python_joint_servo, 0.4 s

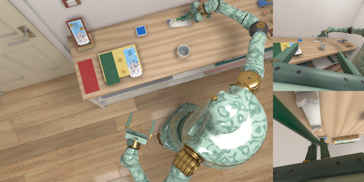R joints 74 72 -83 72 -56 53 -95, 570 -445 92, 53 55 -65, -77 64 -9, 11. L joints -12 48 27 137 -74 65 -67, 356 216 273, 37 -93 -7, -93 -37 5, 110. Torso joints 307. Base. Camera 338 272 1471, 11 -12 -99, -76 -65 -1
right.servo_j([1.287, 1.257, -1.449, 1.258, -0.969, 0.923, -1.659])
right.gripper.move(0.011)
left.servo_j([-0.214, 0.829, 0.472, 2.382, -1.290, 1.130, -1.173])
left.gripper.move(0.110)
torso.move(0.307)
base.move(0.000, 0.000, 0.000)

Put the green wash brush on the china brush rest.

right.servo_j([1.228, 1.250, -1.417, 1.169, -0.853, 0.984, -1.729])
right.gripper.move(0.000)
left.servo_j([-0.214, 0.829, 0.471, 2.383, -1.291, 1.129, -1.172])
